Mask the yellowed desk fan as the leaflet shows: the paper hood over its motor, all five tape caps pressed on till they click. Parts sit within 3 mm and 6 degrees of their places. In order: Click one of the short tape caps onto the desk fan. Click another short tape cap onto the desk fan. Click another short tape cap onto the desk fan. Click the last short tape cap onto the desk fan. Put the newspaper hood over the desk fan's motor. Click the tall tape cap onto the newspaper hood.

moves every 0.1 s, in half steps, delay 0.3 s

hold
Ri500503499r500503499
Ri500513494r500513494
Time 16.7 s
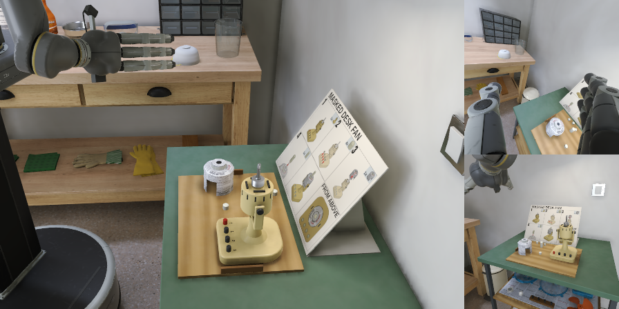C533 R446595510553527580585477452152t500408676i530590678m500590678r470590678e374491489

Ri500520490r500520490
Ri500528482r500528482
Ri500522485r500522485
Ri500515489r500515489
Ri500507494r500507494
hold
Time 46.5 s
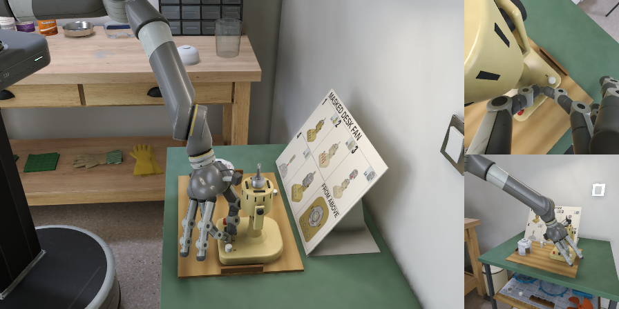C533 R504681443533590470433500426004t500485675i530614665m500513677r470614666e434567534

Rr500501499
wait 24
R500496500
R500484500500498500500t500498501i500502499m500502501r500501499
R497472504500496500500t500490501i500505496m500510501r500505496
R490462523501488497500t500482501i500508493m500517501r500509493
R485456549500478496500t500482501i500508493m500518501r500509493
R478460570500472496500t500487500e480430535
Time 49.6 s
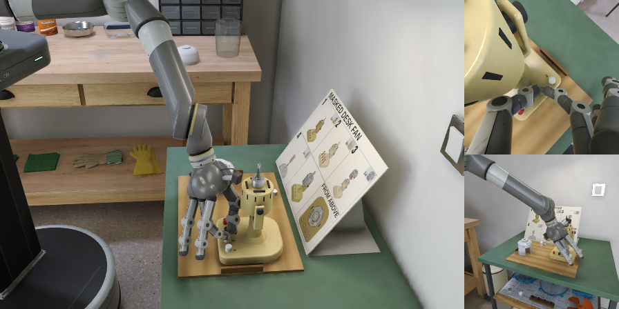C533 R504678443533590470434500425005t500485675i530616664m500513677r470615664e434564534

R476472584500468496500i500503498m500506500e477440543
R480482592500466496500e477452543
R486486595500466496500
R493490596500466496500
R501494597500466496500
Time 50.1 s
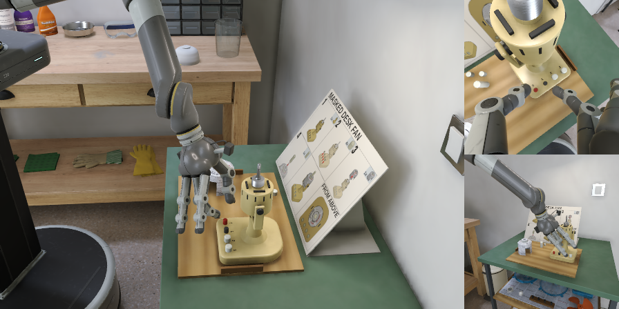C533 R500669461543588479454502411043t500466676i530625656m500532678r470625657e429547544

R515500594500466496500
R528504589500466496500
R548506579502468495500e499516516
R563512564502468495500
R578518545499466494500
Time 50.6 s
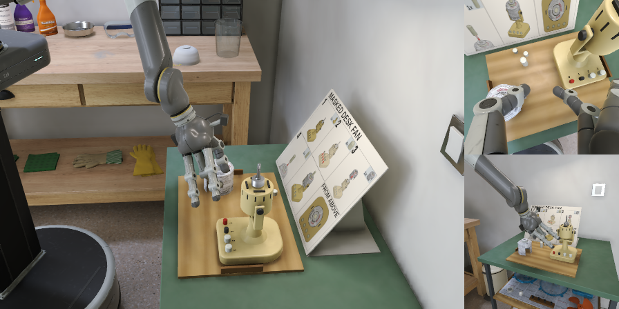C533 R501667488552585494485502401044t500465676i530625657m500533678r470625657e424543554

R588522526499466494500
R591528507502466495500
R590532491502468495500
R577538483501472493500e528576432
R561540482499476494500
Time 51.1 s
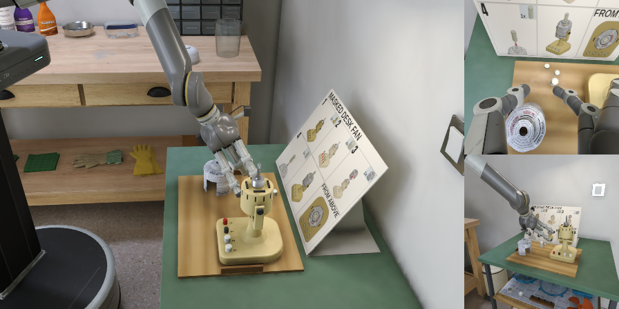C533 R521671502555583510517501401044t500465676i530625657m500533678r470625657e430554547

R536534486500482496500
R518526491500488496500
R506516495501494497500
hold
R499500498
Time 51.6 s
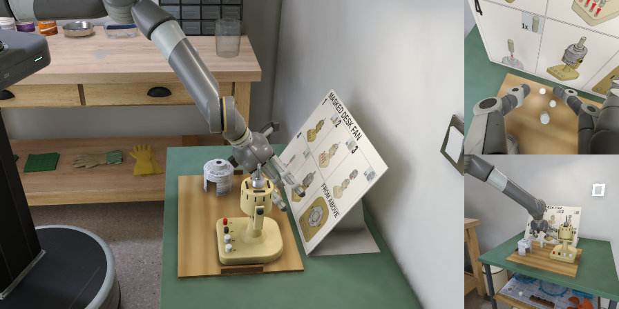C533 R537681499554581523540500408044t500465676i530625657m500533678r470625657e435571532

hold
hold
hold
R500514500t500505500m500495500
R499528498
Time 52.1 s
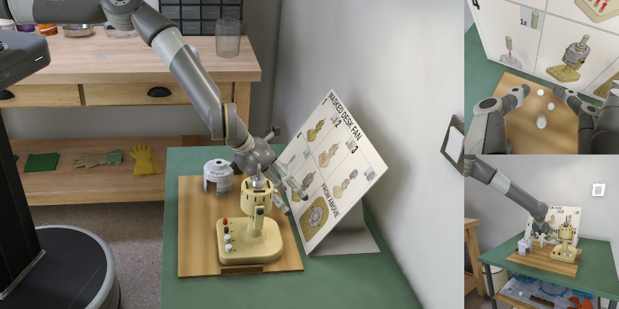C533 R538682498554580524541500409044t500465676i530625657m500533678r470625657e435572531

R499532498t500505500m500495500
R500524500t500505500m500495500
R500518500t500505500m500495500
R500510500t500505500m500495500
Rt500505500m500495500
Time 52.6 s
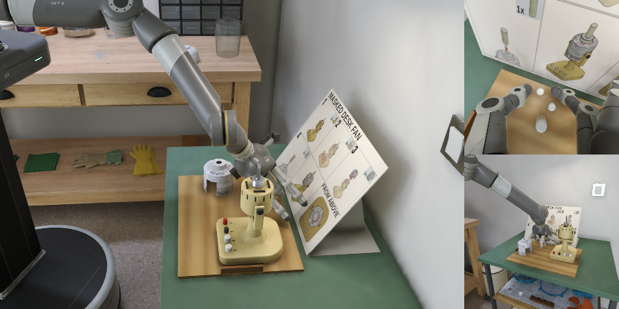C533 R538689498554581524541500409033t500471676i530625657m500527678r470625657e435576529

Rt500505500m500495500
R500500500t500505500m500495500
Rt500505500m500495500
Rt500505500m500495500
Rt500505500m500495500
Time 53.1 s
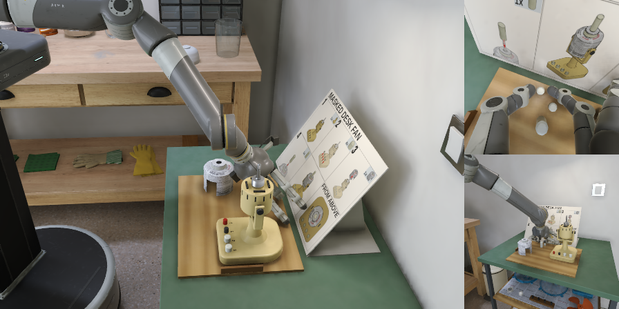C533 R538690498554580524541500409019t500478676i530625657m500520678r470625657e435577529

Rt500501500m500499500
Ri500499501m500498499r500498501
Ri500498502r500497502
Rt500502499i500497503m500496498r500496503
R500498500m500497499r500496504
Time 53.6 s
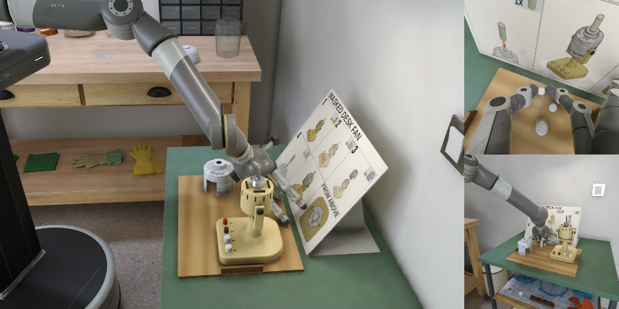C533 R538690498554580524541500409013t500481676i530625657m500517679r470624657e435577529

R500486500i500498502
R498468501500504500500r500497503
R490446507500514500500r500500499e496450540
R476434515500522500500e486430568
R456430523500528500500
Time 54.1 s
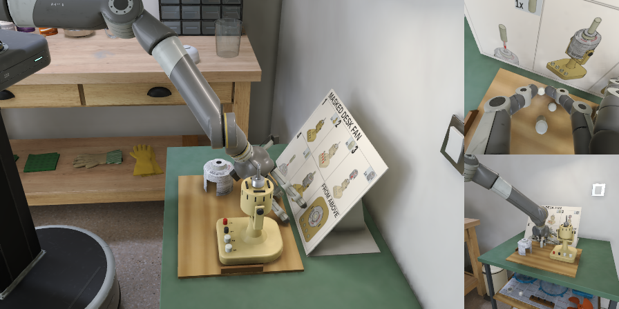C533 R538687498555580524540500408012t500481676i530622660m500516678r470620662e435574530

R435434527500532500500r500499501
R419444522500534500500
R411458515498534501500e456430579
R408470496499534503500e457448570
R410478475501534502500e465460550
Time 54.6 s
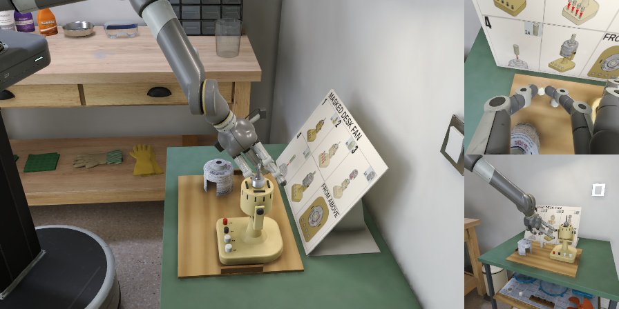C533 R524669503560580508514500401012t500481676i530621661m500516678r470619661e428551551

R423490447501534502500
R440500428499534503500
R461508412498534501500
R477512404500534500500
R492516403500534500500
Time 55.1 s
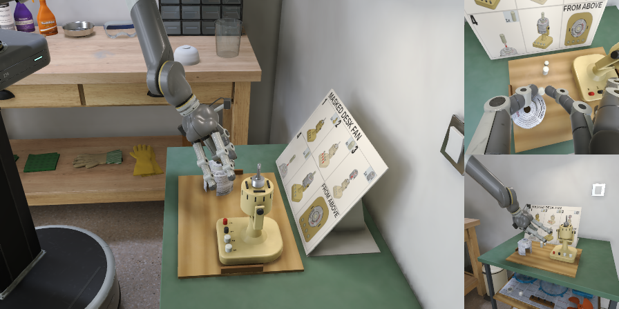C533 R502664494559580489482500402012t500481676i530621661m500516678r470618662e421542562

R501518402500534500500
R508524406498534501500
R514528409498534501500
R518532421500530500500
R516532435500526500500
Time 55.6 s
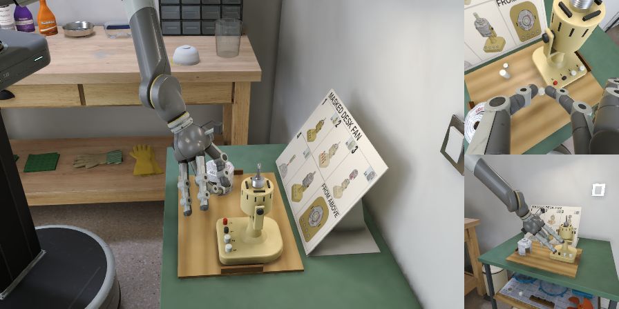C533 R500669467552580471451500413012t500481676i530621661m500516678r470618662e427547550

R509532461498520501500
R507526483498512501500
R503514496
R499504498499502498500
hold
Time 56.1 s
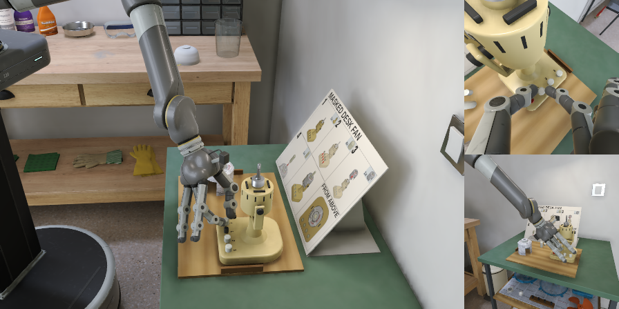C533 R503678452544581461434500425012t500481676i530621661m500516678r470618662e431552536

hold
R503504501
R502508499
R500512500
R500514500
